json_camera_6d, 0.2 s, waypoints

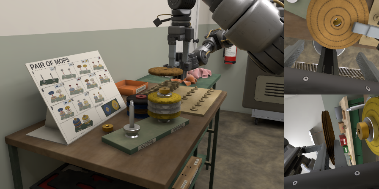R 111 -98 998, -51 24 -83, 0 96 28, 11. L 133 -123 922, 0 96 28, 51 -24 83, 110. Camera 405, 0 -96 -28
{"right": {"position": [0.111, -0.098, 0.998], "rotation": [-0.862, -0.146, 0.486, -0.002, 0.959, 0.285], "gripper": 0.011}, "left": {"position": [0.133, -0.123, 0.922], "rotation": [-0.861, -0.146, 0.487, 0.509, -0.240, 0.827], "gripper": 0.110}}

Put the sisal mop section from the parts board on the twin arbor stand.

{"right": {"position": [0.112, -0.099, 0.999], "rotation": [-0.861, -0.149, 0.486, -0.004, 0.958, 0.287], "gripper": 0.000}, "left": {"position": [0.134, -0.123, 0.923], "rotation": [-0.861, -0.146, 0.488, 0.509, -0.240, 0.827], "gripper": 0.110}}
